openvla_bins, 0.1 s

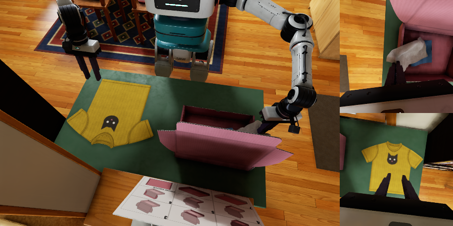R -336 -160 854, 0 65 76, -97 -17 15, 40. L 392 76 838, -8 49 87, -100 0 -9, 3. Base. Camera 903, -5 -49 -87

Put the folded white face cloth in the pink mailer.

128 128 128 128 128 128 80 125 129 128 127 131 125 0 128 128 128
